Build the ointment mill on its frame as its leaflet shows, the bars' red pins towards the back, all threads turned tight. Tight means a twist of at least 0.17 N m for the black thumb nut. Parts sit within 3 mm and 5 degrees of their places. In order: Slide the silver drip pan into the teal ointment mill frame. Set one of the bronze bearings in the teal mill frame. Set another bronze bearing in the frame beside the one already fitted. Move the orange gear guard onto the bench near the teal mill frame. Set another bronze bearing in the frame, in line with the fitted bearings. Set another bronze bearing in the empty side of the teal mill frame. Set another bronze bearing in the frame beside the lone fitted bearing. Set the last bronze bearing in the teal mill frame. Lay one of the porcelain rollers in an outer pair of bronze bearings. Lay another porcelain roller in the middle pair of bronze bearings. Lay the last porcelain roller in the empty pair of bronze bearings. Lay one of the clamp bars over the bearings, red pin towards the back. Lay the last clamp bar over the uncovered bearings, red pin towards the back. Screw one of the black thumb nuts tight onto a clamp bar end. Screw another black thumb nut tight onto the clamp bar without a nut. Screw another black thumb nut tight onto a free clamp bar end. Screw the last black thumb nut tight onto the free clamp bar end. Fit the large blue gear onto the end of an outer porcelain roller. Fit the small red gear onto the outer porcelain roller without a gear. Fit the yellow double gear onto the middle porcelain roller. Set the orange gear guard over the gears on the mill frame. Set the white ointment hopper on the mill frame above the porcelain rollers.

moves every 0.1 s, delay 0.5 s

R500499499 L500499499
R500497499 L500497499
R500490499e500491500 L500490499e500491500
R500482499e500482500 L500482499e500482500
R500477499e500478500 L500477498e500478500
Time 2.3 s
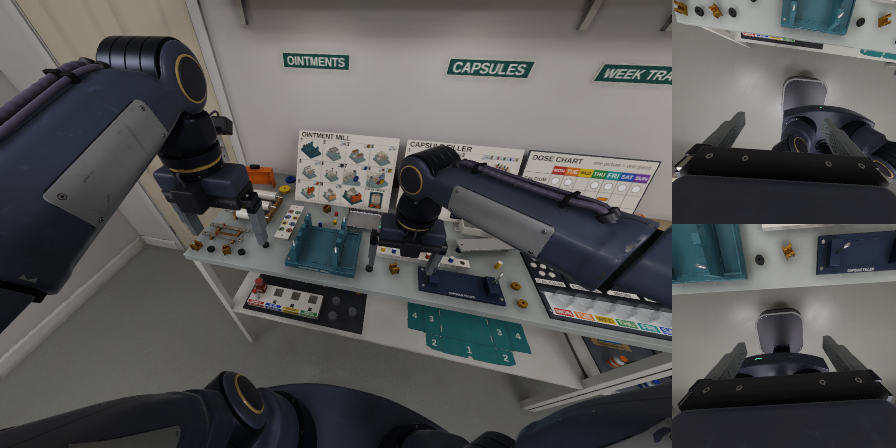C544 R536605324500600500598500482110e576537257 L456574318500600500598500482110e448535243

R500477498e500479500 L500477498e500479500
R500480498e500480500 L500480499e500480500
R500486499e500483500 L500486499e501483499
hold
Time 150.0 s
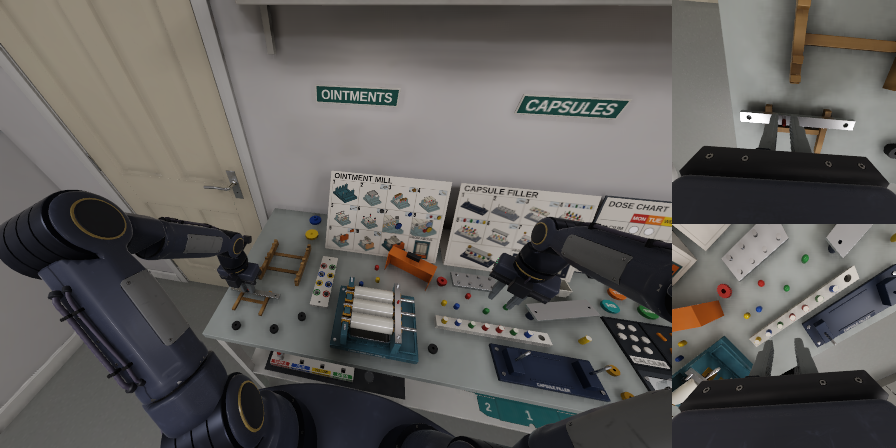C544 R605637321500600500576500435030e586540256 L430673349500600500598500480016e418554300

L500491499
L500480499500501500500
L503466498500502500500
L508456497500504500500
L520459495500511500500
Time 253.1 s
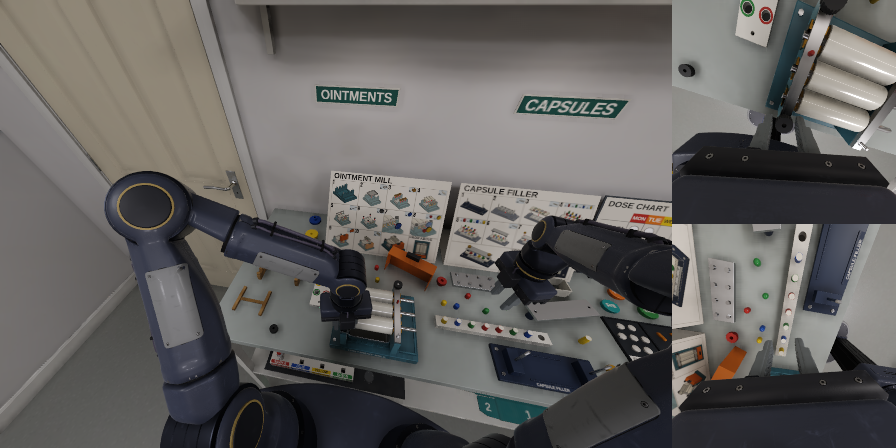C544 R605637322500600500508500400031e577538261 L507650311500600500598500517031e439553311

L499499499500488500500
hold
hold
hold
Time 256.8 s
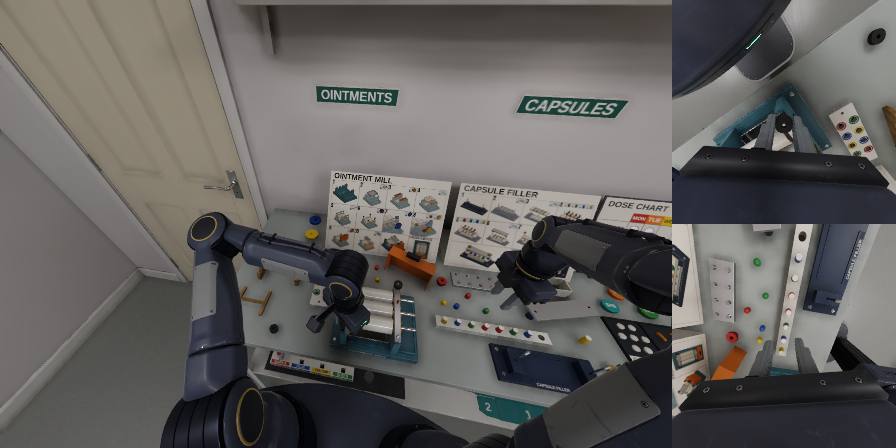C544 R605637322500600500508500400031e577538261 L507651311500600499445500584024e434597339

hold
hold
hold
hold
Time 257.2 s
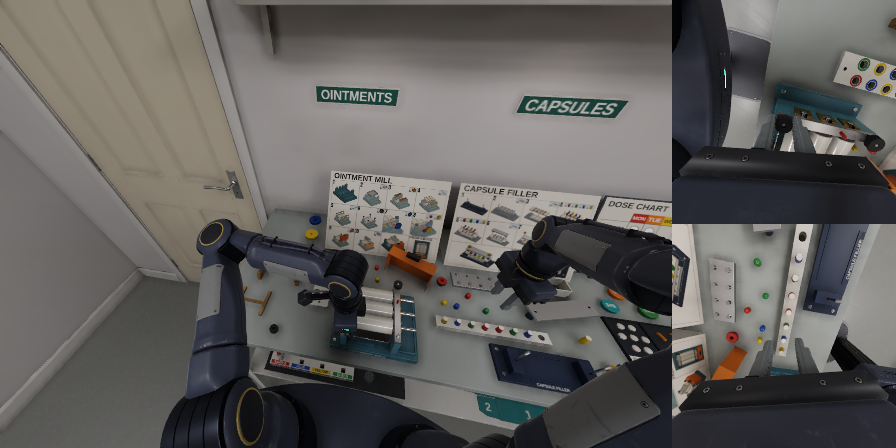C544 R605637322500600500508500400031e577538261 L507651311500600500503500600029e436604340

L499500499500476500500e497496499
L499500499500452500500
L499499499500443500500e497481494
L500499499501443500500
L500499499500443500500e497481494
L499499499500442500500
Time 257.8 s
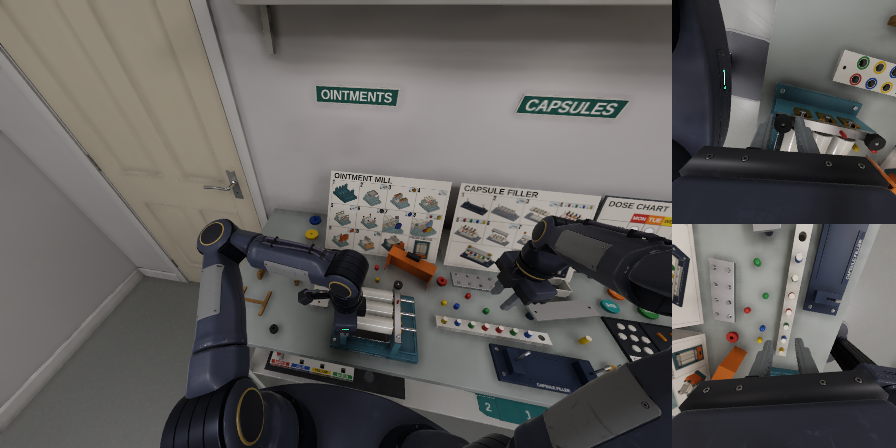C544 R605637322500600500508500400031e577538260 L507651311500600499499501600031e435603340

L499500499500442500500e497480492
L500499499500442500500
L500499499500443500500e499479491
L499499499500442500500
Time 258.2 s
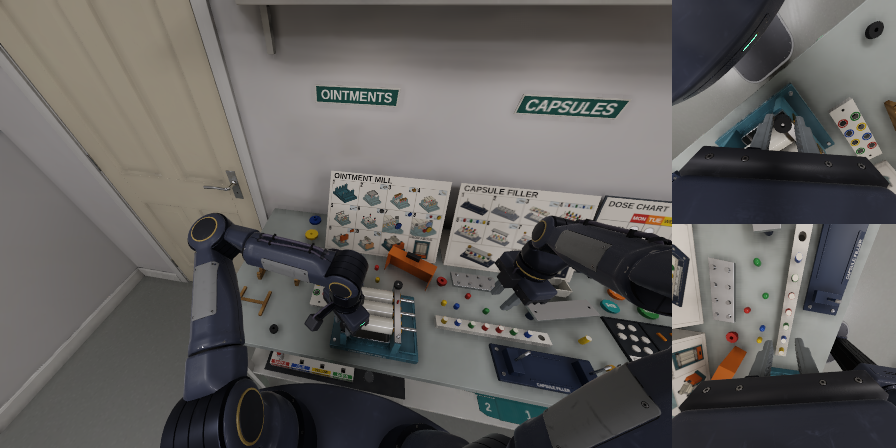C544 R605637322500600500508500400031e577538260 L507651311500600500431500573031e434596338

L499500499500444500500e500480490
L499499499500443500500
L500499499500442500500e501479488
L500499499500443500500
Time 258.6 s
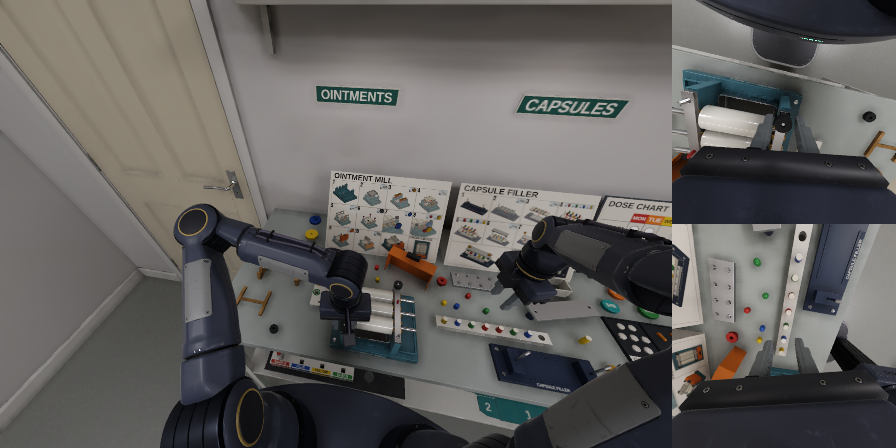C544 R605637322500600500508500400031e577538260 L507651311500600500400500494031e433587334

L499499499500443500500e503480487
L499499499500442500500
L499500499500443500500e505480486
L500500500500442500500
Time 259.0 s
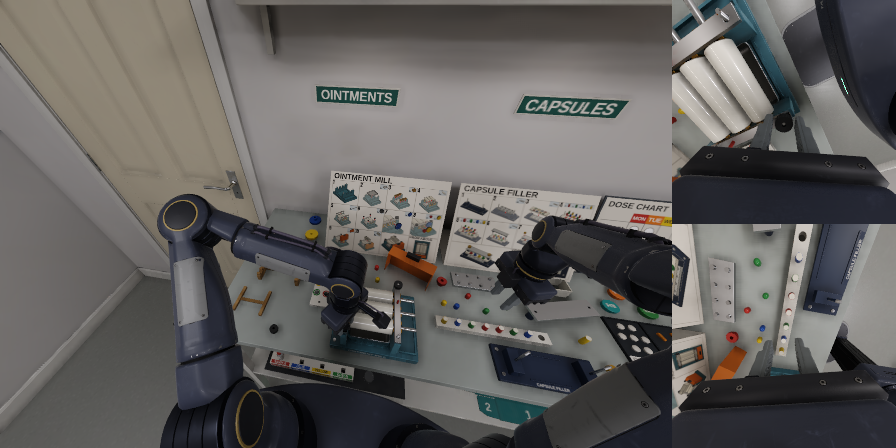C544 R605637322500600500508500400031e577538260 L507651311500600500450500413031e433574328

L500499499500442500500e506482486
L499499499500442500500
L499500499500443500500e506484485
L500499499500442500500
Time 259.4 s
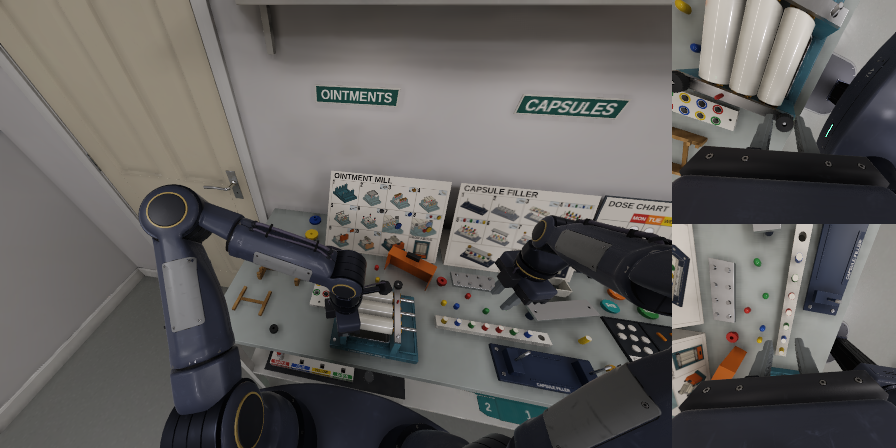C544 R605637322500600500508500400031e577538260 L507651311500600500523500403031e434567324

L500499499500442500500e507485485
L499499499500444500500
L499500499500443500500e507488487
L500499499501443500500
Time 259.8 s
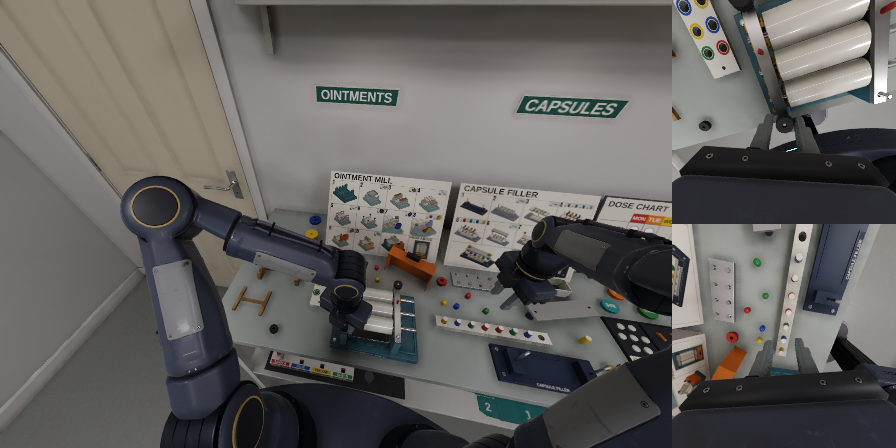C544 R605637322500600500508500400031e577538261 L507651311500600500590500456031e437559317

L500499499501443500500
L499499499500446500469e506491489
L499500499500466499500
hold
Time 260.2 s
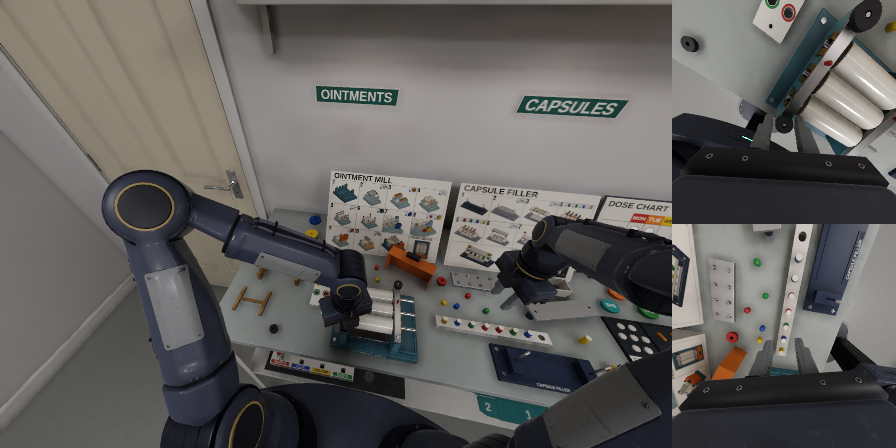C544 R605637322500600500508500400031e577538260 L507651311500600499586501551031e441550309

L499499499500499500500
hold
hold
hold
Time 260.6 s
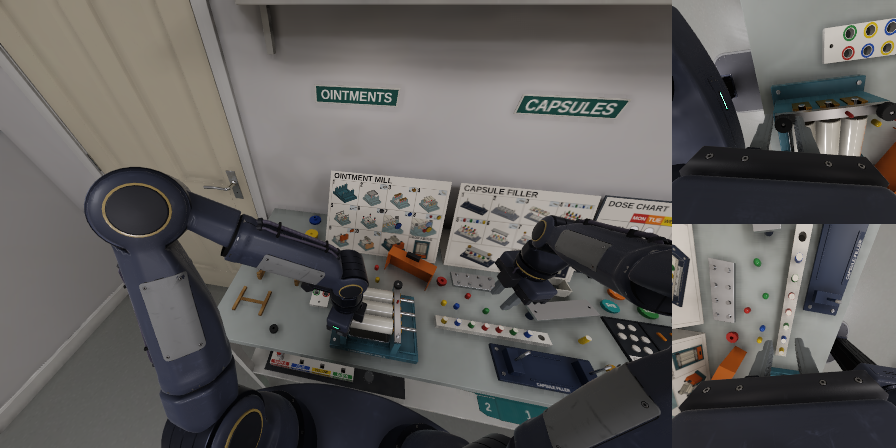C544 R605637322500600500508500400031e577538261 L507651311500600500529500596031e444547304

hold
L499499500500525500500
L499499500500549500500e493509512
L499499500500557500500
L499499499500558500500e492513515
L499499499500559500500
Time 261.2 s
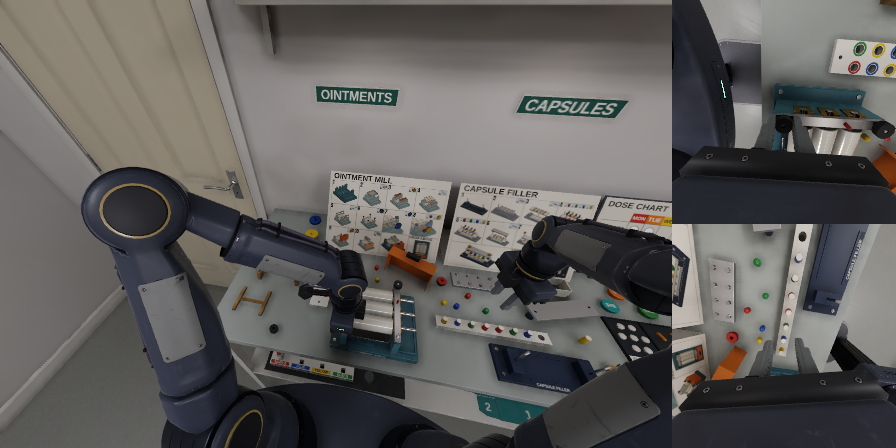C544 R605637322500600500508500400031e577538261 L507651311500600500519500598023e444547304

L499499499500557500500e492514516
L499499499500558500500
L499499499500559500500e492517516
L499499499500558500500
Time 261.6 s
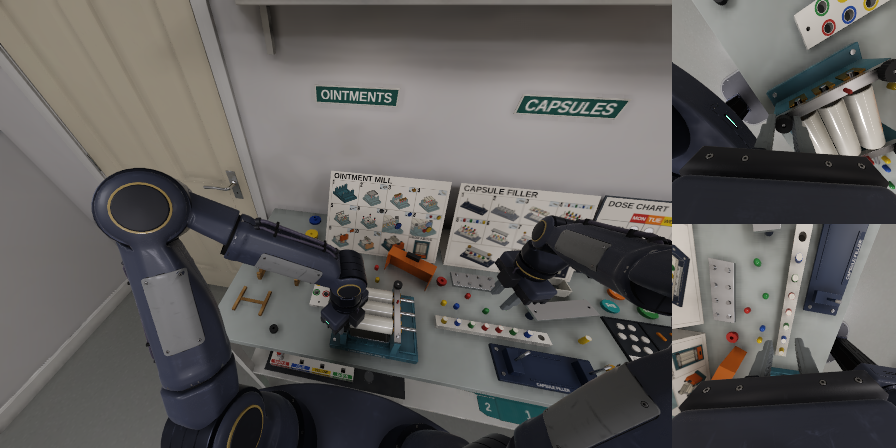C544 R605637322500600500508500400031e577538261 L507651311500600499578500563023e441550307

L498499499500558500500e492519516
L498499499500557500500
L498499499500557500500e493521516
L498499500500557500500
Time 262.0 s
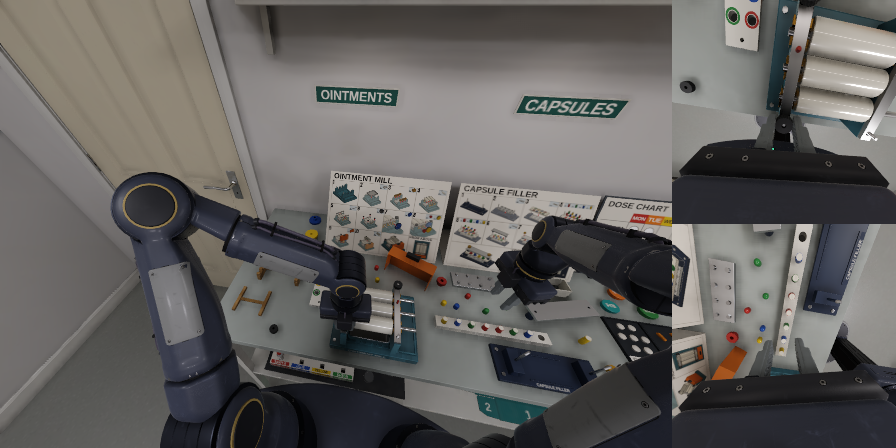C544 R605637322500600500508500400031e577538260 L507651311500600500595500469023e437558316

L498499500500558500500e495523516
L498499500500557500500
L498499500500558500500e496523513
L498499500500558500500
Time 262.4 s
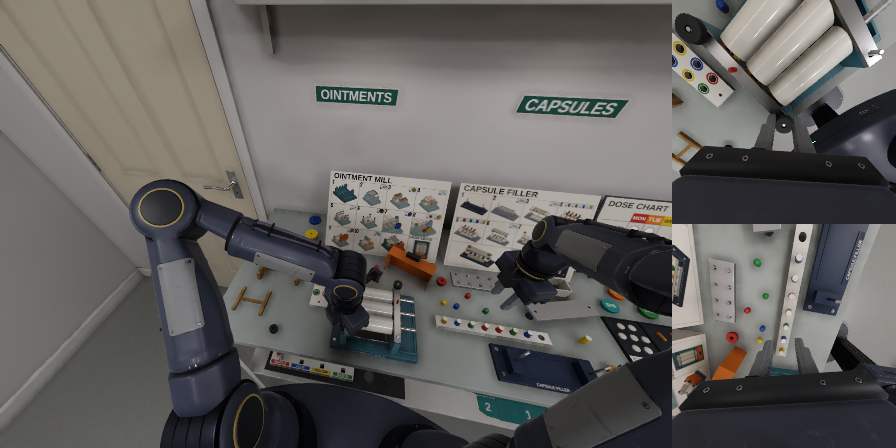C544 R605637322500600500508500400031e577538260 L507651311500600500547500412023e435564321

L498499500500558500500e498523512
L498499500500558500500
L498500501500559500500e499524511
L498500501501557500500
